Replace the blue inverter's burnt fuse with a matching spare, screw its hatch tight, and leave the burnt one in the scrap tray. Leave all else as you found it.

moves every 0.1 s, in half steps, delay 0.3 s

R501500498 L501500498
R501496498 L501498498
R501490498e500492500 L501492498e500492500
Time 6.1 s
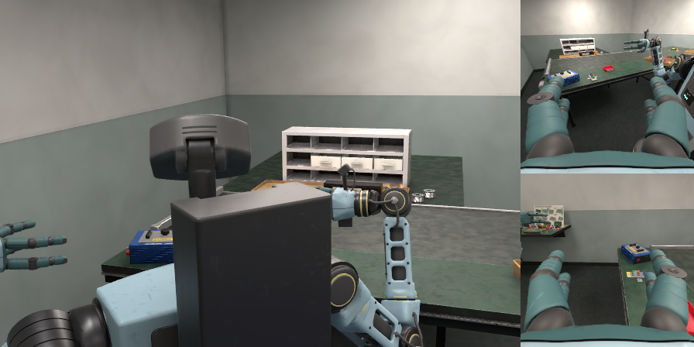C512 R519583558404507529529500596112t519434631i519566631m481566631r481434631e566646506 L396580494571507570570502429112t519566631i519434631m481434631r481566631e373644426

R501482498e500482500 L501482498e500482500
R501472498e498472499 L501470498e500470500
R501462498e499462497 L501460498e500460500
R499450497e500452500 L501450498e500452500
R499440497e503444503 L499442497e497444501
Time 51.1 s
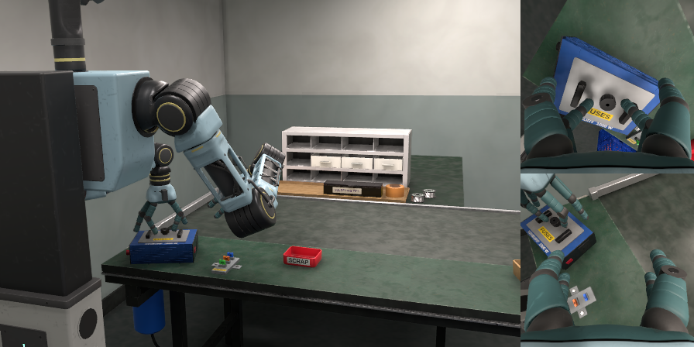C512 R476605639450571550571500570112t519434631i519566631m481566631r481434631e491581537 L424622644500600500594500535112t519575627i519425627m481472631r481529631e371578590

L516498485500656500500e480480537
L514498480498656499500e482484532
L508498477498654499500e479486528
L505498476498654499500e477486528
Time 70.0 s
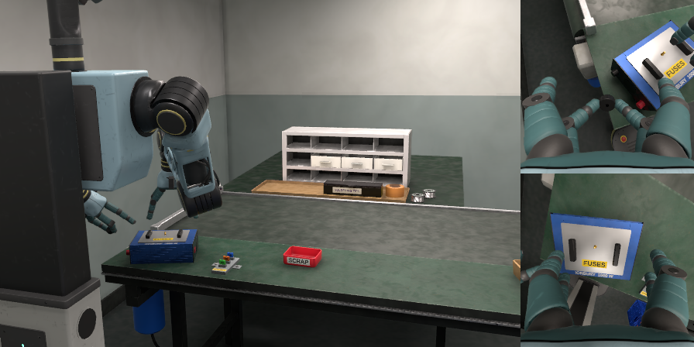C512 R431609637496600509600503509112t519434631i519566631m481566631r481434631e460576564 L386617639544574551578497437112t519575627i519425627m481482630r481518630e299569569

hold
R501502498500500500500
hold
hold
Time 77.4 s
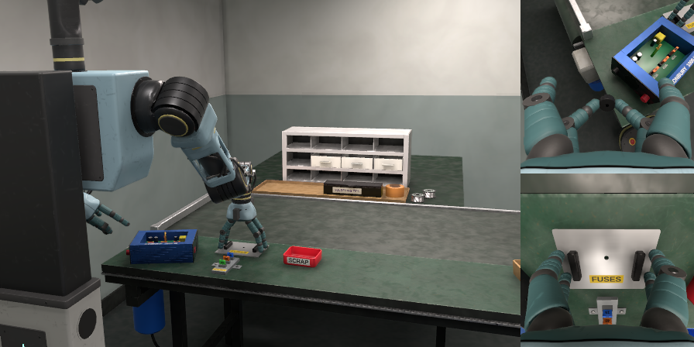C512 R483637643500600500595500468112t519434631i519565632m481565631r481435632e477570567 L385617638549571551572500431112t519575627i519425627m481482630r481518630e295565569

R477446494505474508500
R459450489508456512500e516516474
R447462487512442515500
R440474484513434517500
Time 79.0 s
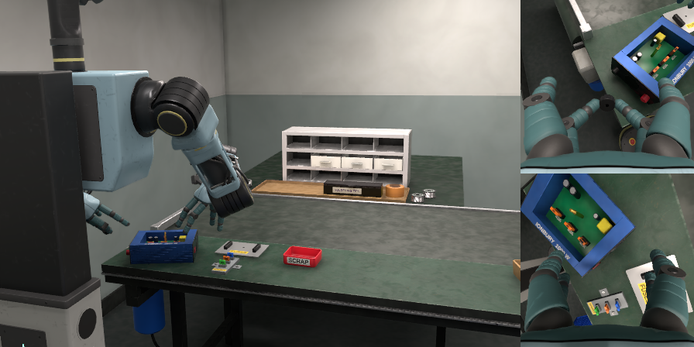C512 R451619637465594503563521575112t519434631i519566631m481566631r481434631e480576559 L385617638549571551572500431112t519575627i519425627m481482630r481518630e295565569

R440498489513434517500
R448500489512444515500
R460500492510458512500
R475500493505472508500
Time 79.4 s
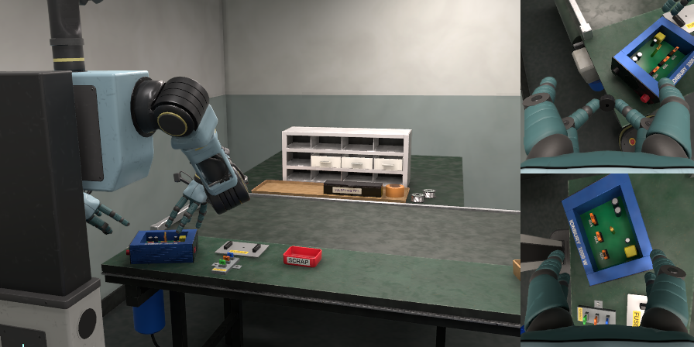C512 R440617634455589494525519595112t519434631i519566631m481566631r481434631e477574562 L385617638549571551572500431112t519575627i519425627m481482630r481518630e295565569

hold
R497498497
hold
R501498498502500501500
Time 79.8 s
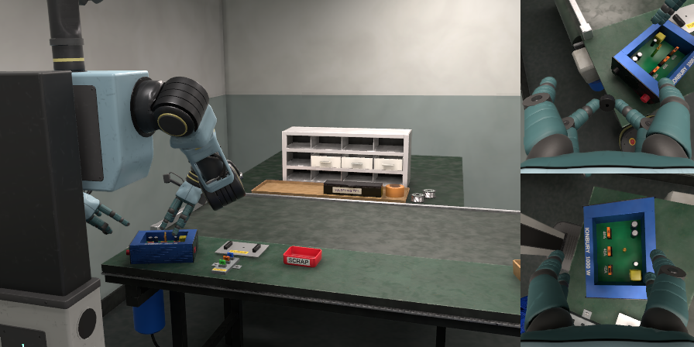C512 R433618633452587487501515599112t519434631i519566631m481566631r481434631e475573565 L385617638549571551572500431112t519575627i519425627m481482630r481518630e295565569

hold
hold
Rt500493497i500506497m500499499r500503500
Rt500483491i500516491m500494501r500509502
Rt500475485i500518490m500480505r500520505
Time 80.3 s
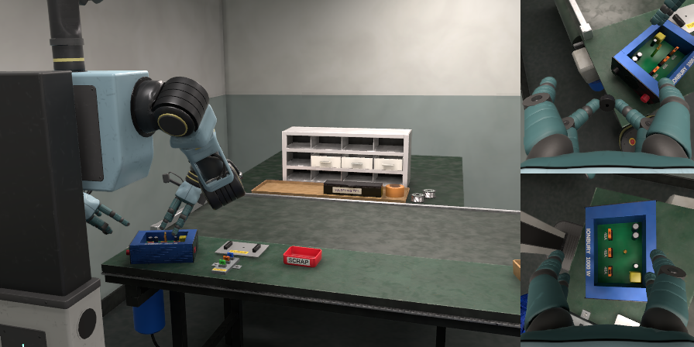C512 R433617633451586487499514599112t519434631i519566631m481566631r481434631e474573565 L385617638549571551572500431112t519575627i519425627m481482630r481518630e295565569

Ri500518489m500480505r500520504
Ri500513491m500480503r500520503
Ri500509493m500480502r500520501
Rm500480500r500520500
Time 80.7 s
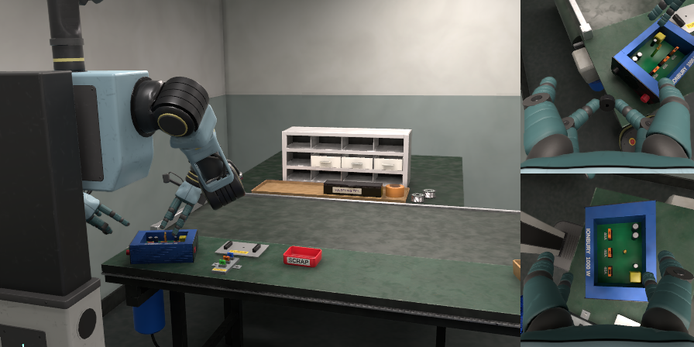C512 R433617633451586487499514599112t519418623i519578625m481560633r481442633e474573565 L385617638549571551572500431112t519575627i519425627m481482630r481518630e295565569

Rm500480499r500520499
Rm500485498r500516498
Rm500488497r500512497
Rm500492497r500508497
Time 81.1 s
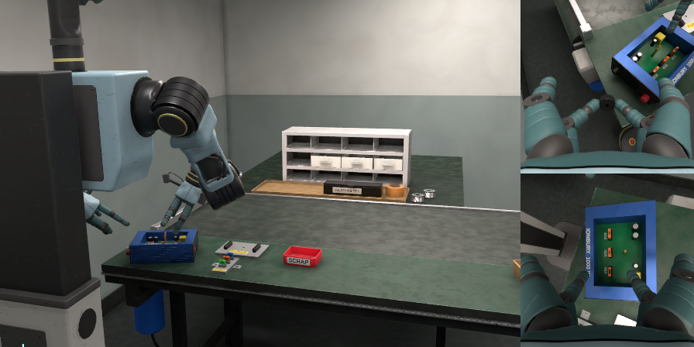C512 R433617633451586487499514599112t519408615i519591616m481535636r481466636e474573565 L385617638549571551572500431112t519575627i519425627m481482630r481518630e295565569

Rm500493497r500506497
hold
hold
R501514496m500498499
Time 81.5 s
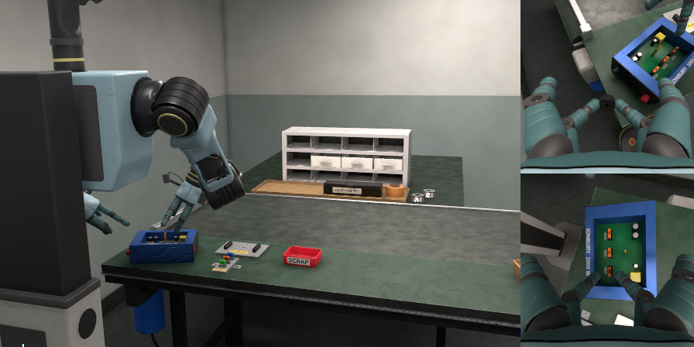C512 R433617633451586487499514599112t519408615i519591616m481519634r481483633e474573565 L385617638549571551572500431112t519575627i519425627m481482630r481518630e295565569

R501530496
R502544494498500499500
R501548496
R501542496
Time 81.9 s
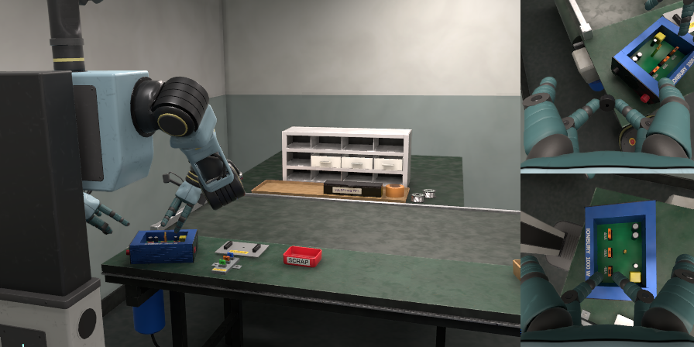C512 R433618633451586487499514599112t519408615i519591616m481515632r481486631e474573565 L385617638549571551572500431112t519575627i519425627m481482630r481518630e295565569

R501532498
R501518498
hold
hold
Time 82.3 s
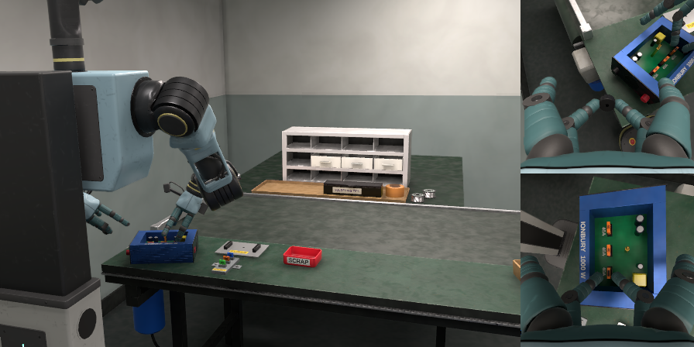C512 R433625633452586486499515599112t519408615i519591616m481514631r481486631e473573565 L385617638549571551572500431112t519575627i519425627m481482630r481518630e295565569

hold
Rm500492499r500509498
Rm500483492r500517492
Rm500483492r500517492
Rm500483491r500517491
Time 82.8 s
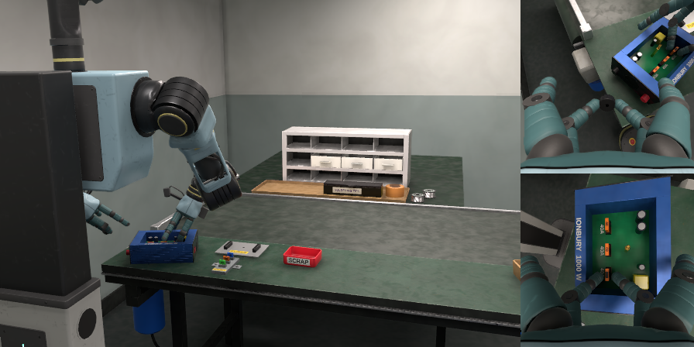C512 R433628633452586486499515599112t519408615i519591616m481514631r481486631e473573565 L385617638549571551572500431112t519575627i519425627m481482630r481518630e295565569

Rm500483491
hold
hold
hold
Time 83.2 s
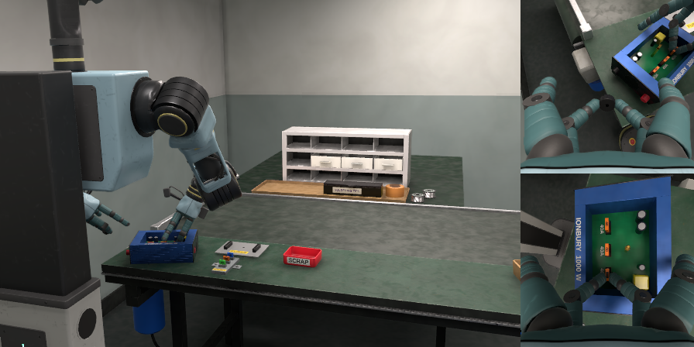C512 R433628633452586486499515599112t519408615i519591616m481508630r481492629e473573565 L385617638549571551572500431112t519575627i519425627m481482630r481518630e295565569

hold
hold
hold
R503496497
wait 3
R501496496501500492500
R499494497502500484500
R497494497502500477500
R496492499501500475500
R496492499501500475500
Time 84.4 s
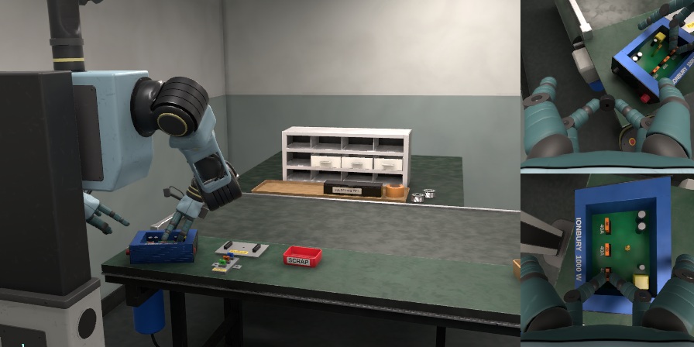C512 R433628633452587486499515599112t519408615i519591616m481508630r481493629e473573565 L385617638549571551572500431112t519575627i519425627m481482630r481518630e295565569

R494492498500500477500
R494492498499500478500
R494492498501500481500
R496492499501500485500
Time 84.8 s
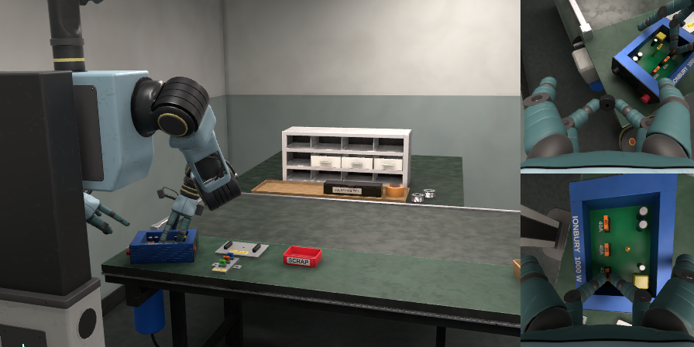C512 R432628633464592487501514599112t519408615i519591616m481508630r481492629e472573566 L385617638549571551572500431112t519575627i519425627m481482630r481518630e295565569

R496490499
R499488497501500498500
R501484498499500504500
R503480497499500508500
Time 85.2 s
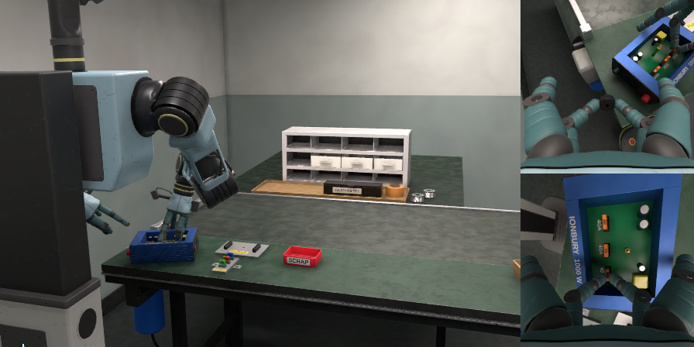C512 R432628633475596487503514599112t519408615i519591616m481508630r481492629e470572567 L385617638549571551572500431112t519575627i519425627m481482630r481518630e295565569

R505476498500500513500
R505470498501500515500
R505466498500500517500
R503466497500500517500
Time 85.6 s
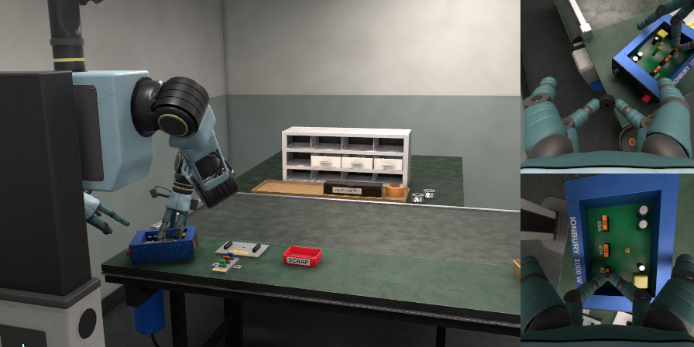C512 R431626633474596487503514599112t519408615i519591616m481509630r481492629e470572567 L385617638549571551572500431112t519575627i519425627m481482630r481518630e295565569

R505466498499500515500
R505474498
hold
R503490497
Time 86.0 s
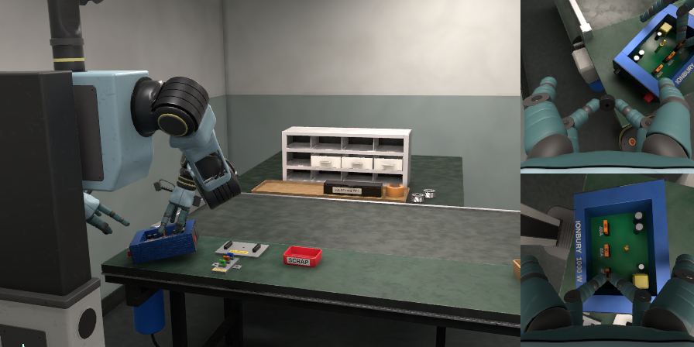C512 R432621633465593487501514599112t519408615i519591616m481509630r481493629e472572566 L385617638549571551572500431112t519575627i519425627m481482630r481518630e295565569

hold
hold
hold
hold
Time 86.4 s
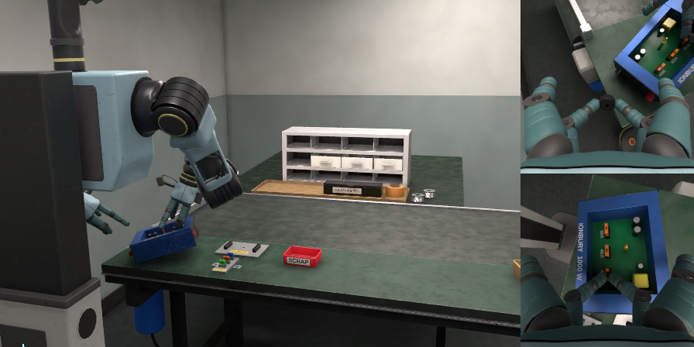C512 R432619633461591486501515599112t519408615i519591616m481509630r481493629e473572566 L385617638549571551572500431112t519575627i519425627m481482630r481518630e295565569

hold
R501498498
R503500497
R505504498
R510508497
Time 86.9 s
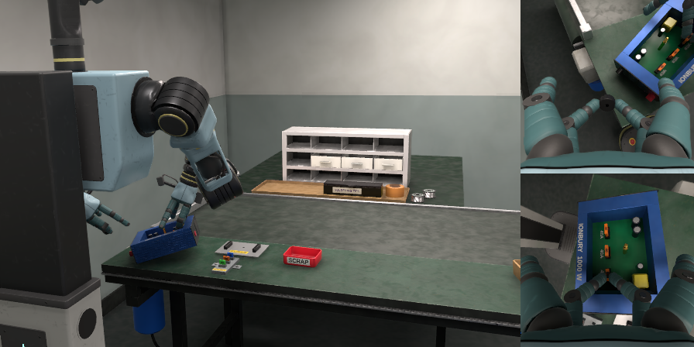C512 R432619633461591486501515599112t519408615i519591616m481509630r481493629e473572566 L385617638549571551572500431112t519575627i519425627m481482630r481518630e295565569

R511512498
R512516496
R512516496
R512516496
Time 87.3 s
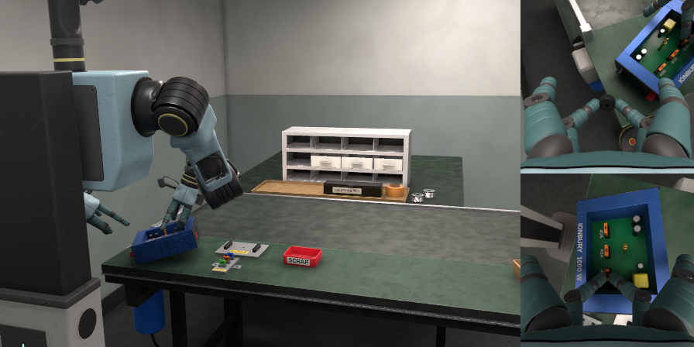C512 R433620633461591486501515599112t519408615i519591616m481509630r481493629e473572566 L385617638549571551572500431112t519575627i519425627m481482630r481518630e295565569

R511516498
R510514497
R508512496
R506508496501500498500
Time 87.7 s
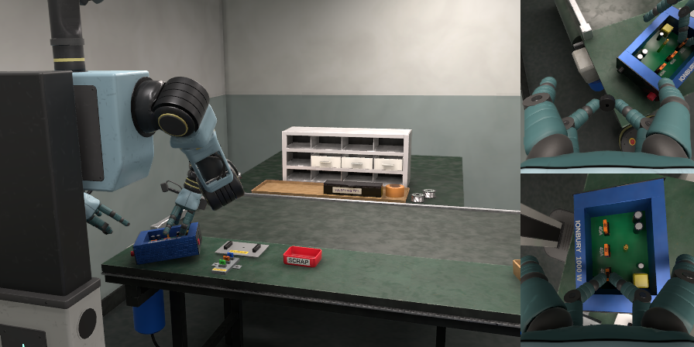C512 R435624633461591486501515599112t519408615i519591616m481509630r481493629e474573565 L385617638549571551572500431112t519575627i519425627m481482630r481518630e295565569

R503504497501500492500
R499500497502500484500
R497496497501500479500
R495494496502500477500
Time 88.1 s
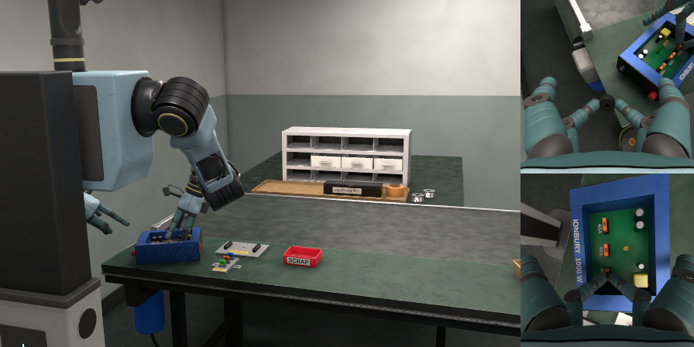C512 R436627633461591486501515599112t519408615i519591616m481509630r481493629e474573565 L385617638549571551572500431112t519575627i519425627m481482630r481518630e295565569

R495500496502500477500
R496500499501500479500
hold
hold
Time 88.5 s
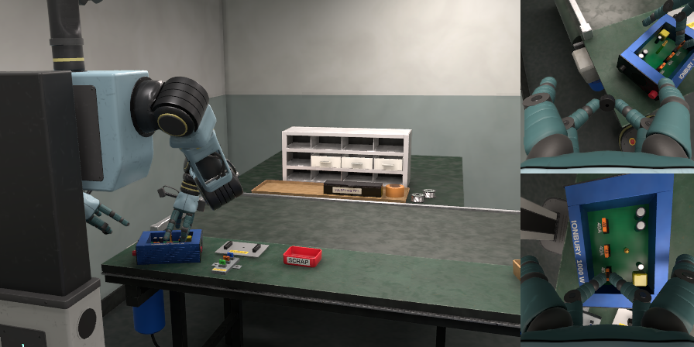C512 R436626632472595487502514599112t519408615i519591616m481508630r481493629e473573566 L385617638549571551572500431112t519575627i519425627m481482630r481518630e295565569

hold
hold
hold
R501496498
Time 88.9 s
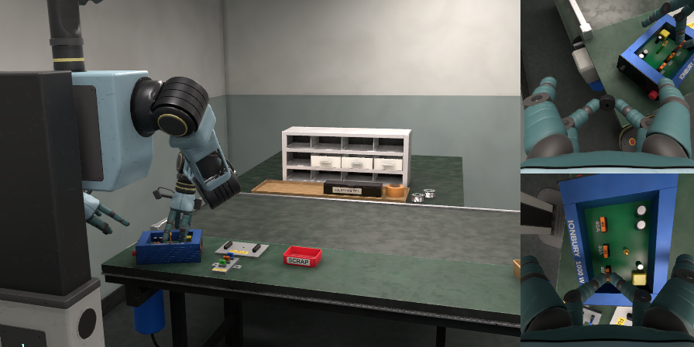C512 R435627633479597488504513599112t519408615i519591616m481508630r481493629e472572567 L385617638549571551572500431112t519575627i519425627m481482630r481518630e295565569

R501494496499500502500
R501488496500500504500
R503484497500500506500
R503480497500500511500
R505476498499500515500e513496499
R503472497500500517500e515496499
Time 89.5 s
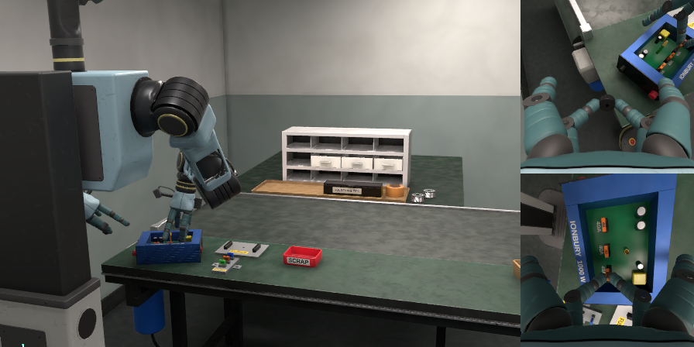C512 R435626632478597488503513599112t519408615i519591616m481508630r481493629e472572566 L385617638549571551572500431112t519575627i519425627m481482630r481518630e295565569

R504470500499500519500
R504472500499500519500
R505476498499500519500
R503484497
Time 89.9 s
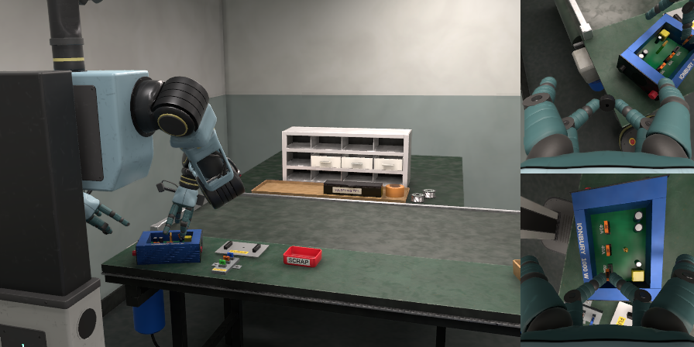C512 R436622632470595487502514599112t519408615i519591616m481508630r481493629e474572566 L385617638549571551572500431112t519575627i519425627m481482630r481518630e295565569

hold
hold
hold
hold
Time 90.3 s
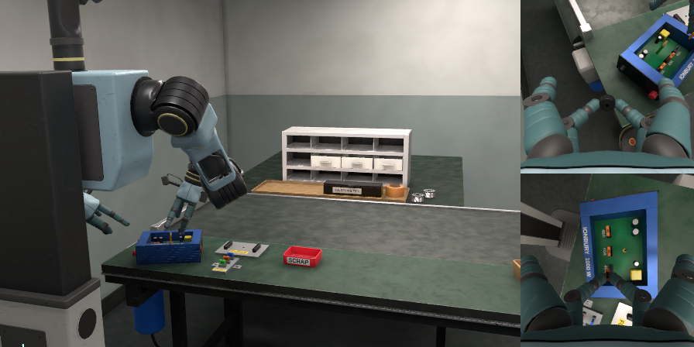C512 R436618632462591487501514599112t519408615i519591616m481508630r481493629e476572565 L385617638549571551572500431112t519575627i519425627m481482630r481518630e295565569

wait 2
R517500495502508501500
R537502492504516501500
R569504485507532505500
R594504481511542506500
R615506478512552507500 L501498498500500500500
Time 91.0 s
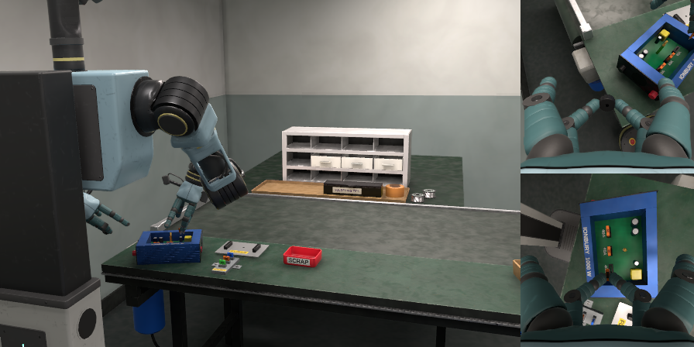C512 R437618632461591488503514599112t519408615i519591616m481508630r481493629e476572565 L385617638549571551572500431112t519575627i519425627m481482630r481518630e295565569

R623506477515556506500
R626508476515558506500 L501500498
R626510476515558506500
R624512475514558507500
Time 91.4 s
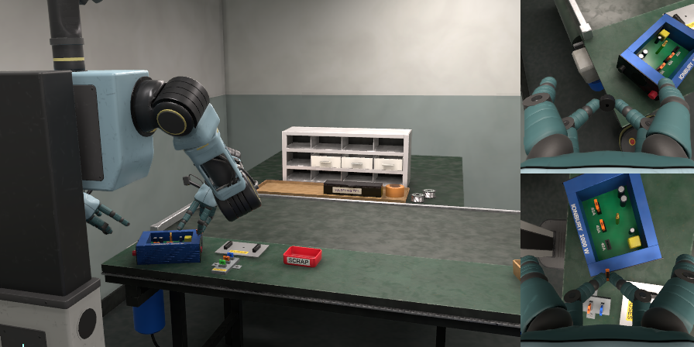C512 R452619630457590503526509596112t519408615i519591616m481508630r481493629e484576555 L385617638549571551572500431112t519575627i519425627m481482630r481518630e295565569

R623512477514558507500 L501498498
R625512478515558506500
R625512478515558506500
R623512477515560506500
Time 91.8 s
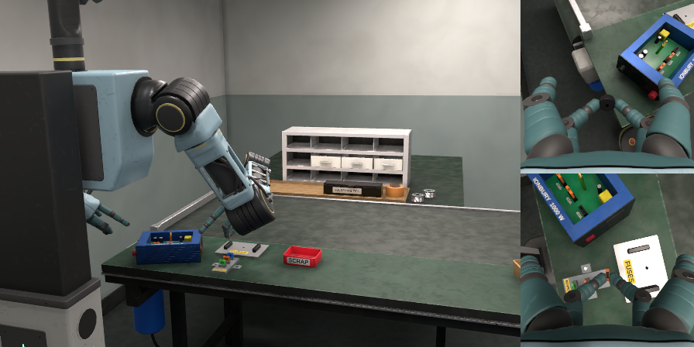C512 R473621627458587525556503583112t519408615i519591616m481508630r481493629e491580539 L385617638549571551572500431112t519575627i519425627m481482630r481518630e295565569

R622512477515560506500
R623514477515560506500
R621516479515558506500
R616516481513556505500
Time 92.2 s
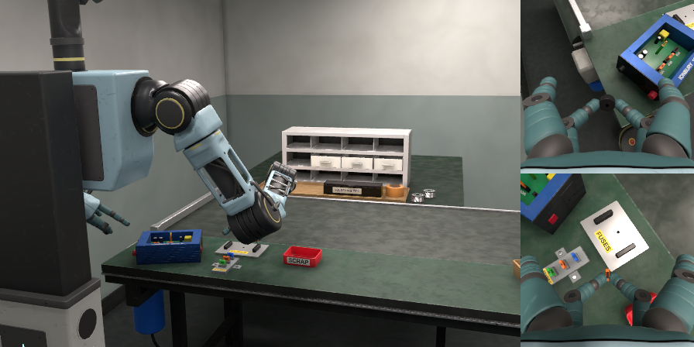C512 R494622625467583545581500559112t519408615i519592616m481508630r481493629e494581527 L385617638549571551572500431112t519575627i519425627m481482630r481518630e295565569

R607516482513552505500
R585514484509542503500
R562510489508530503500
R534506494504518500500
